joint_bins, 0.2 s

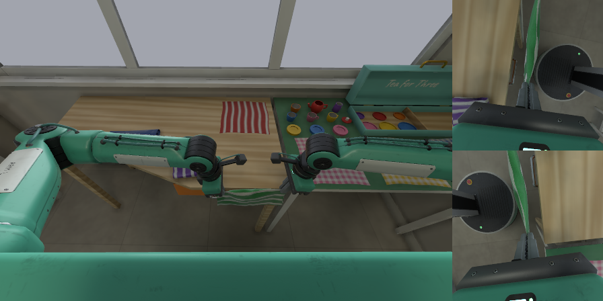R joints 76 59 -98 132 74 -69 -18, 400 -196 837, -1 20 -98, 100 3 0, 3. L joints 70 30 -92 125 68 -78 5, 393 15 839, 0 -22 -98, -100 1 0, 2. Torso joints 612. Base. Head 0 52. Camera 130 -1 1396, 61 0 -79, 0 -100 0

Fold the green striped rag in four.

128 127 128 126 128 129 126 10 128 128 128 126 128 129 126 0 128 128 128 128 128 128
